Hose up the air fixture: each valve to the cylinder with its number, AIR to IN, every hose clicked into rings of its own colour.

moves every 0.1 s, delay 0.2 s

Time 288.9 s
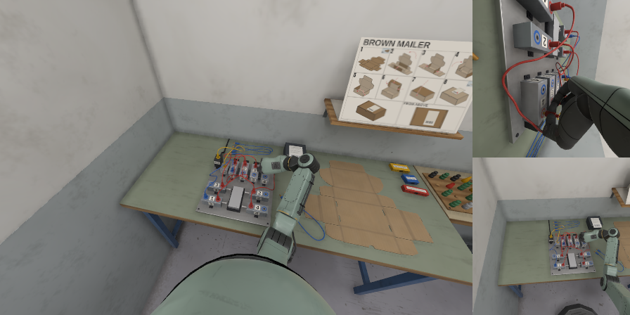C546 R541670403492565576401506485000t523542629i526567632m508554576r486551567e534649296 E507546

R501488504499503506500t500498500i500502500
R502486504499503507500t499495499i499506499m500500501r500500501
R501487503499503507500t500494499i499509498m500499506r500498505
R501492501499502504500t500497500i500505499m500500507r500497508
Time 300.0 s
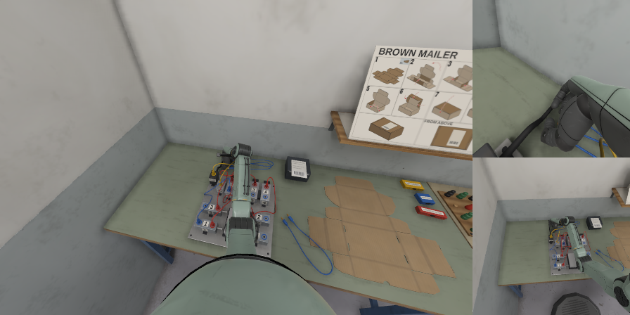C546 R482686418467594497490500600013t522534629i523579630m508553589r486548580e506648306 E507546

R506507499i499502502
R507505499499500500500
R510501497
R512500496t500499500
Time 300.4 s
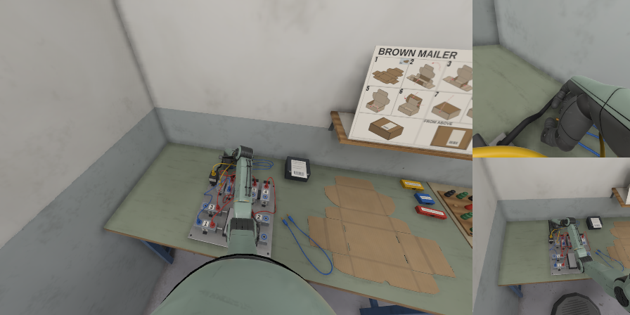C546 R485689419466594497490499600013t522534629i523579630m508553589r486548580e507648306 E507546

R512500498
R512500500i500499499
R511500501
R511500501
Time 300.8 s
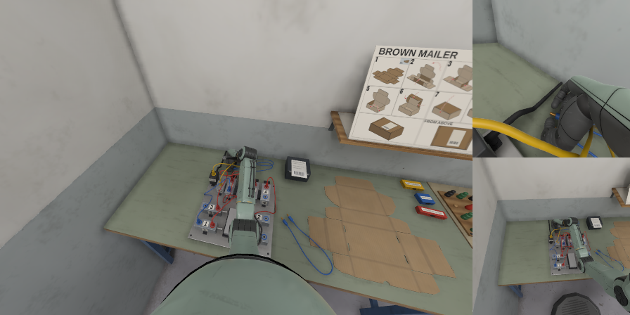C546 R489689417466594497490500600013t522534629i523580631m508553590r486548580e509649305 E507546

R511500501
R508500502
R505501502
hold
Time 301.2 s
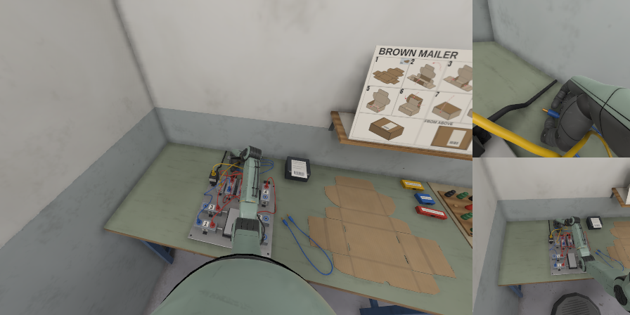C546 R494689418466594497490500600013t522534629i523579630m508553590r486548580e511648305 E507546

hold
hold
hold
Rt500501500i500499500
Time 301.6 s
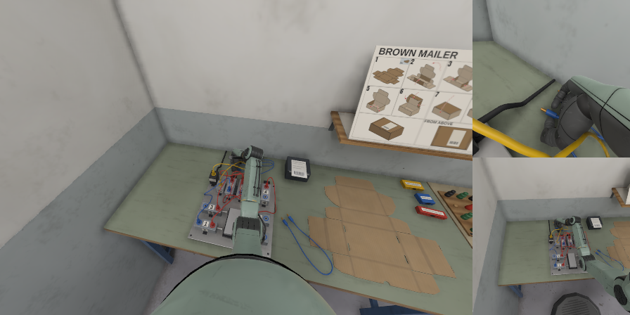C546 R496689418466594497490500600013t522534629i523579630m508553590r486548580e512647306 E507546

Rt500504500i501496500
Rt500505500i501495500
Ri501495500
Ri500495500
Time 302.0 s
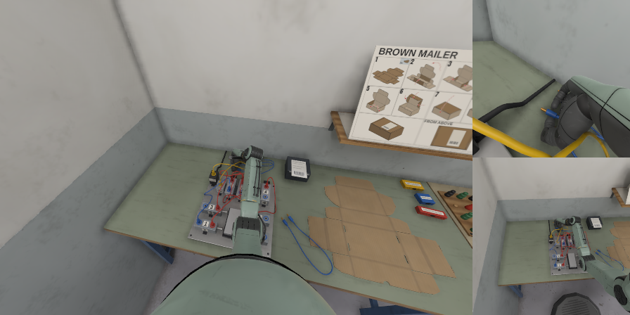C546 R496689418466594497490500600011t523535629i523577630m508553590r486548580e512648306 E507546

Ri500495500
Rt499502500i500495500
Rt500502500i501495500
Rt500504500i501495500
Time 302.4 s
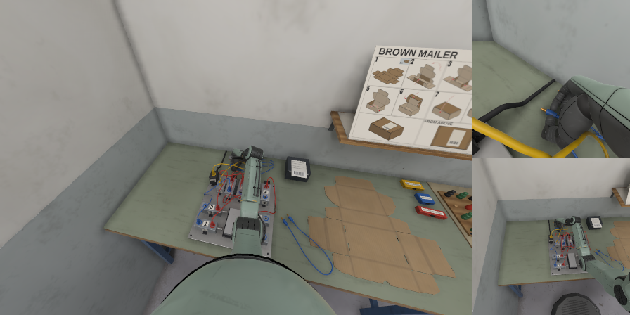C546 R496689418466594497490500600004t523539629i524571630m508553590r486548580e512648306 E507546

Rt500502499i500498499
Rt500505498i500495497m500500497r500501497
R500501501t500508497i501493496m500499496r500500496
Rt500506498i501494498m500500496
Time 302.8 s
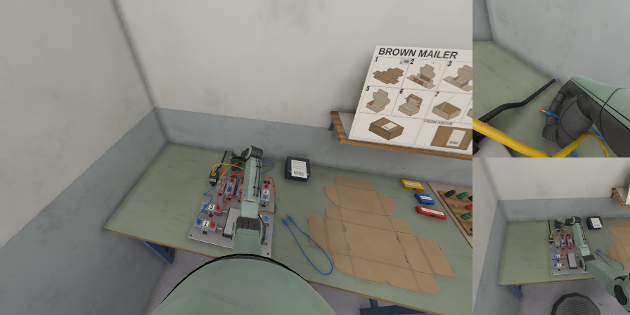C546 R496689418466594497490500600001t523540629i525567631m508553589r486548580e512648306 E507546

Ri501495498m500500496r500500497
Ri501494497m500500496r500500497
Rt501507497i501493496m500500496r500500497
Rt501508497i501492496m500500496r500501497
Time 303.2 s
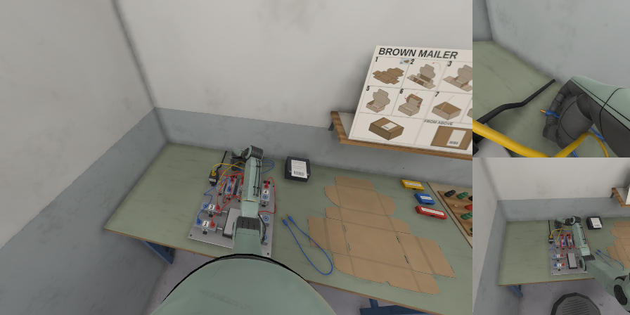C546 R496689418466594497490500600000t522541629i525567631m508553584r486548575e512647306 E507546

Rt501507497i501493497m500500496r500501497
Ri501494497m500500496r500501497
R500498500i501493497m500501497r500501497
R501490501t501508497i501492496
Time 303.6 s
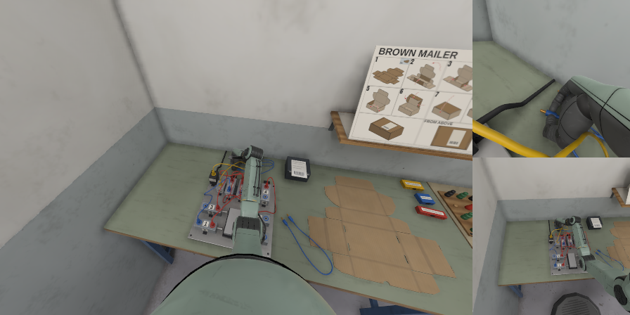C546 R496689418466594497490500600000t522541628i525566631m508553579r486549571e512647306 E507546

R501479504t501506498i501495497m500501499r500501498
R503467505t501504498i501496498r500501499
R505459505m500500501r500501500
R508453505r500500501
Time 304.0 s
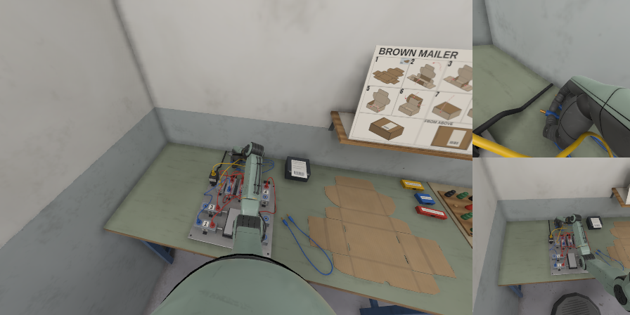C546 R496683419466594497490500600000t522541629i525566631m508554576r486551568e512646307 E507546

R511452503500498500500t501506498i501495498r500500501
R517454498500495499500t501505498
R522457491501493498500t501506498
R528461485503490497500t501507498i501494497m500500499r500501499
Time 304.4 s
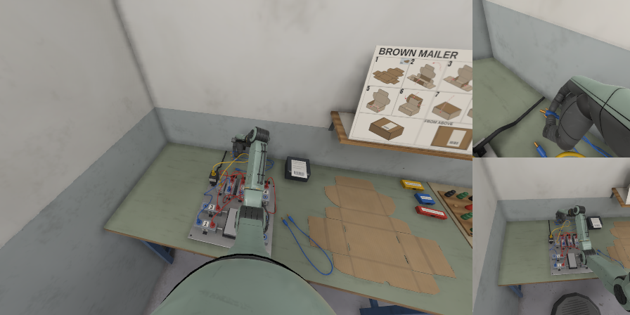C546 R500662421467594497488499599000t522541629i525567631m508554577r486551569e514641313 E507546

R531465481504487497500t501507497i501493496
R532468479504487496500t501508497i501492496
R532469477505487496500t501509496i501492495
R532470475506487496500
